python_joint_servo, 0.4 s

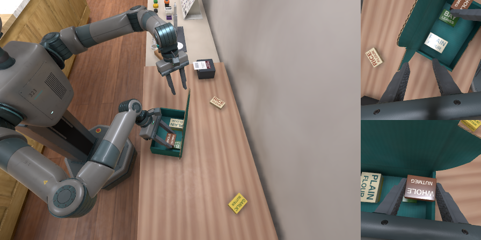R joints 89 26 -89 110 -127 90 86, 696 -79 123, 59 -5 -81, -5 -100 2, 61. L joints 100 29 -79 87 -89 94 5, 704 132 253, 21 -11 -97, -79 -61 -10, 50. Torso joints 640. Base. Camera 791 -406 878, -7 51 -86, 99 15 0
right.servo_j([1.556, 0.453, -1.550, 1.912, -2.212, 1.568, 1.497])
right.gripper.move(0.061)
left.servo_j([1.747, 0.509, -1.381, 1.511, -1.555, 1.648, 0.091])
left.gripper.move(0.050)
torso.move(0.640)
base.move(0.000, 0.000, 0.000)

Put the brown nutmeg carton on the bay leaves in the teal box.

right.servo_j([1.542, 0.405, -1.541, 1.879, -2.220, 1.537, 1.476])
right.gripper.move(0.057)
left.servo_j([1.761, 0.440, -1.396, 1.301, -1.511, 1.739, -0.368])
left.gripper.move(0.046)
